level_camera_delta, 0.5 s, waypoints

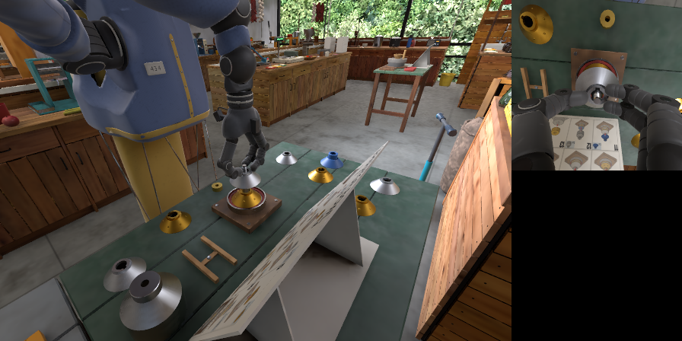R -42 321 529, -1 100 0, 62 0 78, 23, tips 0 -24 159, 15 22 160, -15 22 161. Base. Camera 452, -2 52 86, 100 3 0

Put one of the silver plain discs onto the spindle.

R500512500500502500486t500505497i500495498m500496499 B500500500
